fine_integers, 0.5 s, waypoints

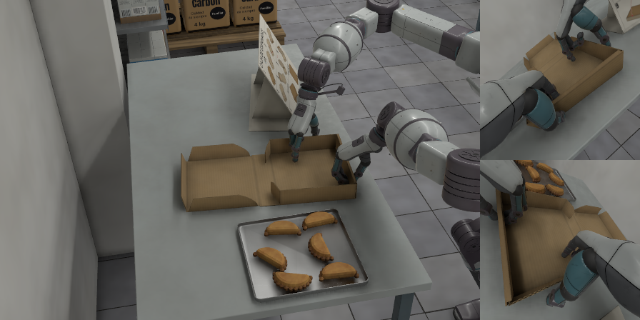R 716 -261 33, -15 -12 -98, 75 64 -19, 67, tips 21 -2 153, 21 117 154, 9 54 93. L 619 -75 27, -2 1 -100, -97 22 2, 7, tips 22 -48 150, 29 -77 154, 6 -74 153. Base. Camera 1153 1310 1195, -11 -79 -60, -98 17 -5
71638,-26138,3303,-12815,-27636,2551,6693,2091,-150,15327,2134,11737,15435,865,5428,9272,61883,-7539,2733,19500,-24510,-288,717,2201,-4838,14997,2927,-7743,15369,577,-7446,15306,0,0,0

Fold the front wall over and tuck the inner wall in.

71696,-26404,1842,-12803,-27302,3318,7113,2089,-139,15331,2034,12604,15244,866,5427,9310,62112,-7509,2039,19292,-24270,-811,1221,2208,-4618,15056,2978,-7837,15361,590,-7638,15366,-1,-4,-2
